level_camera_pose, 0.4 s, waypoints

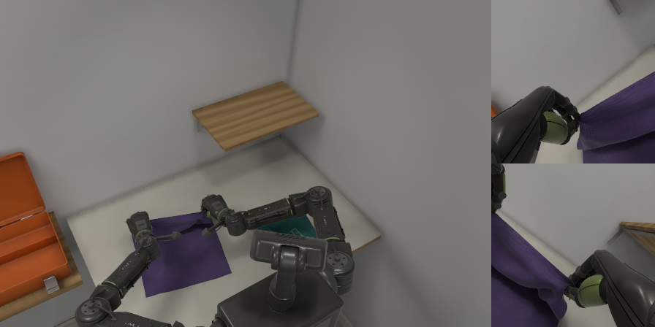R -95 1343 1114, -29 86 42, -48 -51 72, 0, tips 16 39 125, 21 51 126, 4 46 125, -13 47 122, -28 49 110. L -316 1339 1036, -20 85 48, 33 52 -79, 0, tips 14 -46 121, 22 -57 125, 4 -55 123, -13 -53 122, -28 -55 109. Base. Camera 1429, 3 70 72, 100 -5 0
R476836528471586542452449572000t500500500i500500500m500500500r500500500l500500500 L421835509480585548533552421000t500500500i500500500m500500500r500500500l500500500 B500500500

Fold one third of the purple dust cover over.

R479841522471583547456445571000t501522491i499486495m501495497 L424841502480582553530557423000t503491495i498509497
